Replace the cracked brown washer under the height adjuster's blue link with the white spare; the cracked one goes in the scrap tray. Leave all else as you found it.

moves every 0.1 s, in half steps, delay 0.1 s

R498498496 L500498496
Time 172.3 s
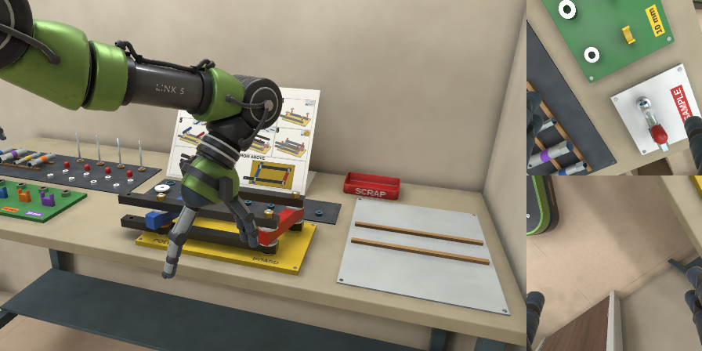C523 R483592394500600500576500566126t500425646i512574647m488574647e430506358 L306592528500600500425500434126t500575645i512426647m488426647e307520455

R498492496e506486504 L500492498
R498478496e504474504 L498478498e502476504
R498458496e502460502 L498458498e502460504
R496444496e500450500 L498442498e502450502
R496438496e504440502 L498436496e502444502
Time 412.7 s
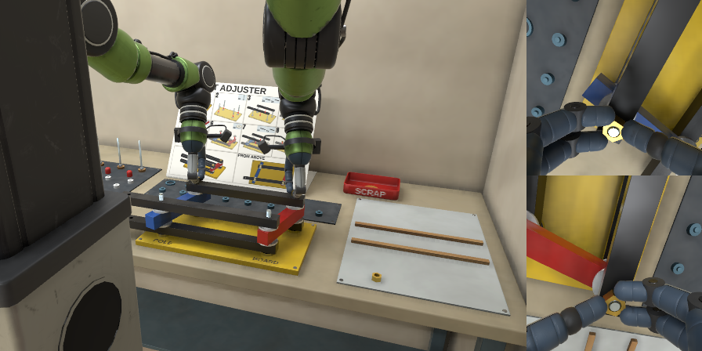C523 R520602469500600508501492600008t500486629i512509631m488511630e514511402 L463602486500600508496508400007t500514628i512492630m488488630e427511428

R500498496500614502500 L498498496500612502500
R498498496500614502500 L498498496500612500500m500507496
R498498496500612502500 L498498498500612502500
R498498496500612502500 L498498498500612502500
R498498496500612502500 L498498498500612502500i500507496
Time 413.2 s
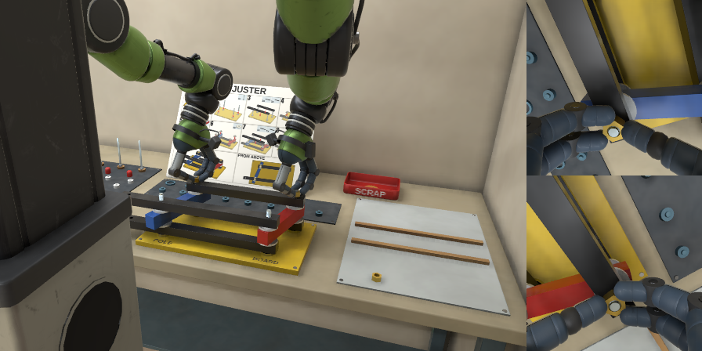C523 R521602469506600505572492569008t500486629i512509631m488511630e517513398 L463602486506600505426508433007t500514628i512492630m488488630e432510427

R498498496500612502500 L498498496500612502500t500494497i500506497m500506497
R498498496500612502500 L498498498500612502500t500495498m500505497
R498498498502612502500 L498498498500612502500t500494497m500506497
R498498498502612500500 L498498498500612502500
R498498498502612500500 L498498498500612502500t500494497m500505497
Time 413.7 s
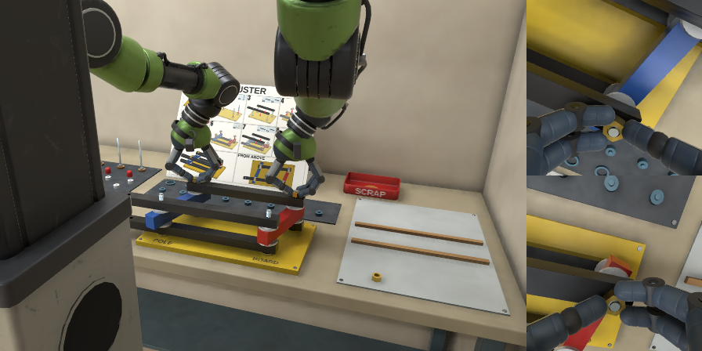C523 R521602469507600499600493497008t500486629i512509631m488511630e517519387 L463602486507600499400507506007t500515629i512492631m488488630e430515419

R498498498502612500500 L498498498502610500500m500506497
R498498500502612500500 L498498498502610500500t500493496i500507496
R498498500502612500500 L498498498502612500500t500494497i500506497m500505497
R498498500502612500500 L498498498502612500500t500493497m500506497
R498498498502608500500 L498498498502608500500t500494497
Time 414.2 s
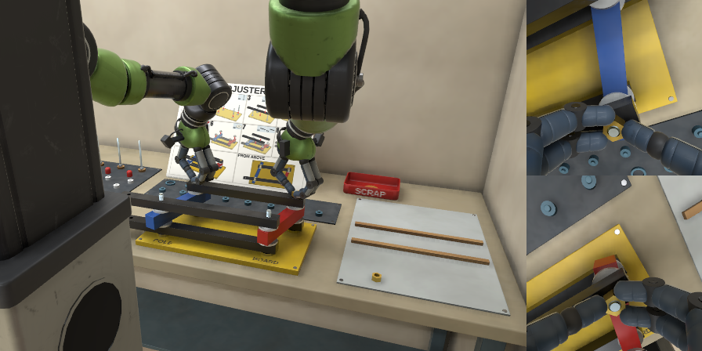C523 R521602468505600493567492427008t500486629i512509631m488511630e514523377 L463602486504600494434507575007t500515629i512492631m488488630e423520409

R498496500504588500500 L498498498502588500500
R498496500504564498500t500506497i500494497m500494497 L498498500502562500500t500495498i500505498m500504498
Rt500502499i500498499m500498499 L498496500t500498499i500502499m500502499
R498494500502510500500t500499500i500501500m500501500 L500496498502510498500t500501500i500499500m500499500
Rt500498500i500502500m500502500 L500496498t500502500i500498500m500498500
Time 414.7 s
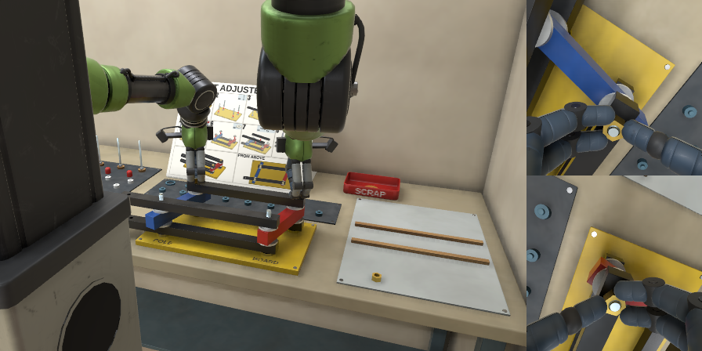C523 R521602468501600493518493402008t500485629i512509631m488511631e512524371 L463602486500600493484507598008t500515629i512492631m488488630e418523403

Rt500497500i500503500m500503500 Lt500503500i500496500m500496500
Rt500496499i500504499m500504499 L500496498500498500500t500504500i500495500m500496500
Rt500493500i500513499m500509500 Lt500507500i500486499m500492500
Rt500495500i500513499 Lt500504500i500487499m500494500
Ri500508500 L498500498t500503500i500492499
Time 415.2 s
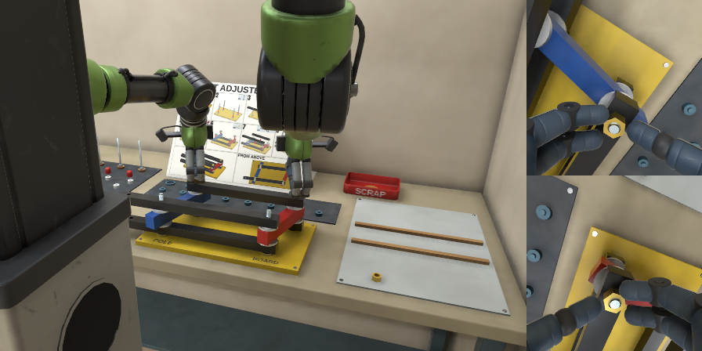C523 R520601468500600493517493402019t500480629i512515631m488517630e512524371 L463602486501600494485507599019t500520629i512485631m488483630e418523403

Ri500502500m500502500 Li500498500
Li500501500
Ri500499500
L498498496
hold
hold
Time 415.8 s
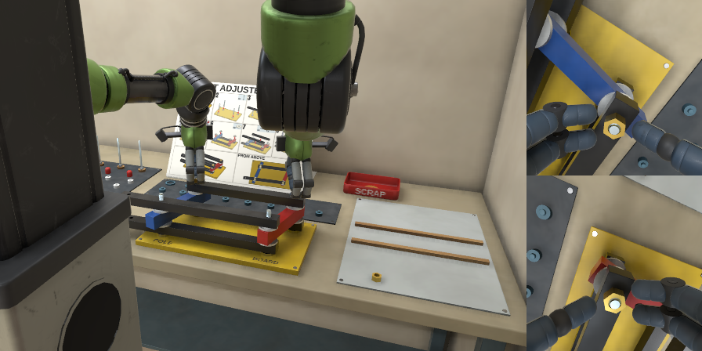C523 R520601468501600493517493402028t500477629i512522631m488522631e512524371 L463602486501600493485507599028t500523629i512478630m488479630e418523402

hold
R500498498500486498500 L498498500500486500500
R500498498500470498500 L498498500500470500500
R498498498500438500500 L498498500500438500500
R498498500500408500500 L498498500500408500500
R498498500500386502500 L498498500500388500500
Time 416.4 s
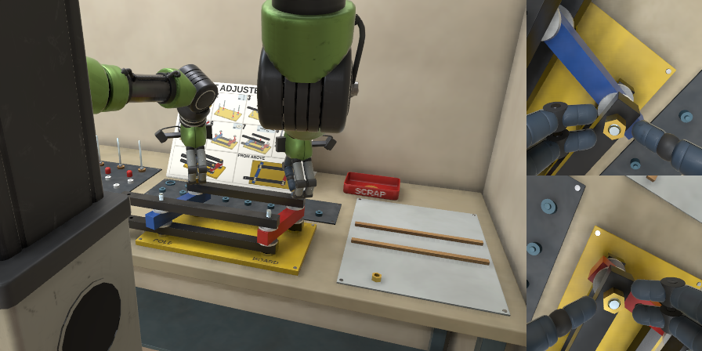C523 R520601468502600493531493405028t500477629i512522631m488522631e513524372 L463602486502600493471507595028t500523629i512478630m488479630e419523404

R498496502500378502500 L498496500500378502500
R498498500502374502500 L498498500500376502500
R498496500502374502500 L498498500500374502500
R498496500502374502500 L498498498500374502500
R498496498500374502500 L498496496500376502500
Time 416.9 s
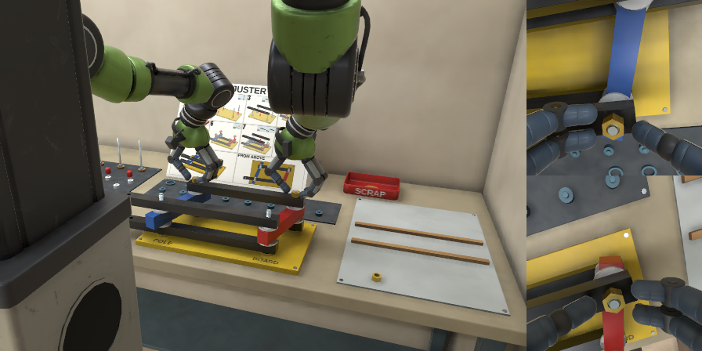C523 R521602468507600497591492460028t500477629i512522631m488522631e516521381 L463602486507600497410508542028t500523629i512478630m488479630e427518413

R498498498500374502500 L498496496500376502500
R498498498498374500500 L496498498500376502500
R498498498498374500500 L496498498500374500500
R498498498498374500500 L496498498498374500500
R498498496498374500500 L498496498498374500500
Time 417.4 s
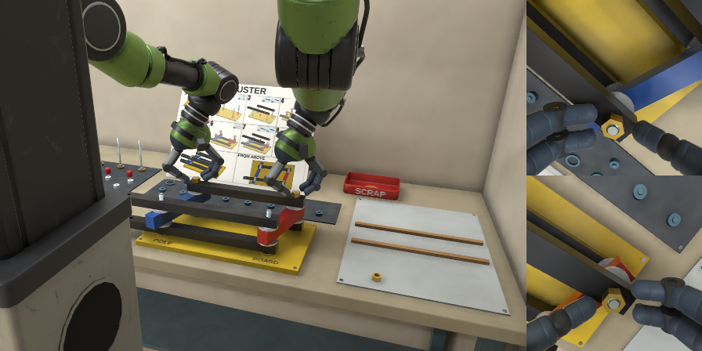C523 R521602469507600504588492547028t500477629i512522631m488522631e517515394 L463602486506600504410507456028t500523629i512478630m488479630e431512424

R498496496498374500500 L498496496498376500500
R498496496498374500500 L498498496498376500500
R498496496498374500500 L498498496500376500500
R498498496498374500500 L498498498500374500500
R498498496498374500500 L498498496500374500500
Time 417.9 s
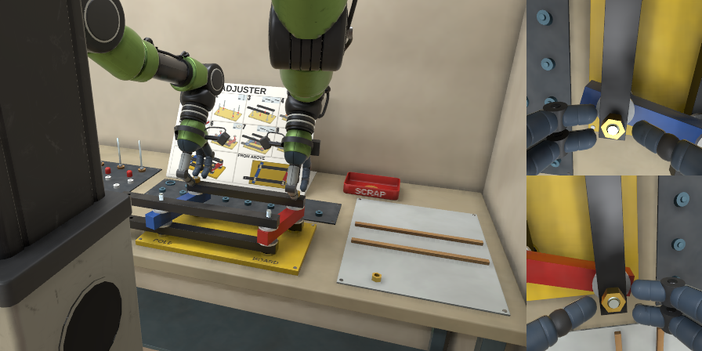C523 R521602469501600508518492598028t500477629i512522631m488522631e515511402 L463602486501600508478508403028t500523629i512478630m488479630e429510428

R500498498500374500500 L498498496500374498500
R500498498500374500500 L500498496500374498500
R500498496500374498500 L500498498500374498500
R500498496500374498500 L500498498500376498500
R500498496500374498500 L500498498500376498500
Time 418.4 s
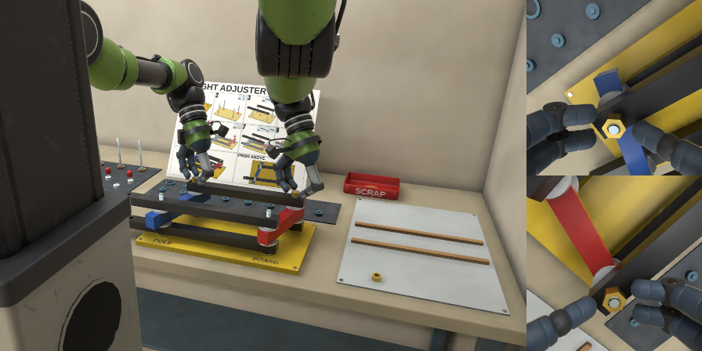C523 R521602469494600506435492575028t500477629i512522631m488522631e510514398 L463602486495600506562508422028t500523629i512478630m488479630e422516421

R500498498500374498500 L500498496500376498500
R500498498500374498500 L500500496500374498500
R500500498500374498500 L498500498502374498500
R498500498502374498500 L498500498502374498500
R498500498502378500500 L498500498502380498500
